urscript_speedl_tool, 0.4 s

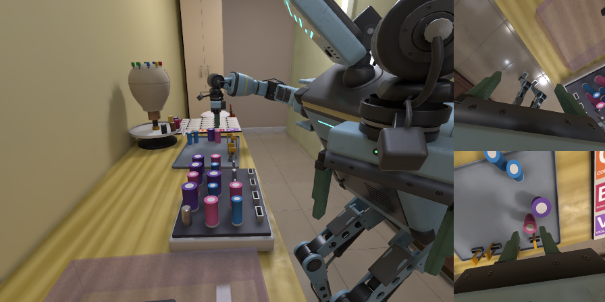R -54 309 1116, 0 100 0, 5 0 100, 41. L 165 194 217, 0 100 0, -69 0 73, 110. Base. Camera 414, -1 38 93, 100 2 0

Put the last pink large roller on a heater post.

speedl(in_tool([0.001, 0.007, 0.026, 0.00, 0.00, 0.00]), a=5) # right
rq_move(160) # right
speedl(in_tool([0.000, 0.000, 0.000, 0.00, 0.00, 0.00]), a=5) # left
rq_move(0) # left
set_base([0.000, 0.000, 0.000])
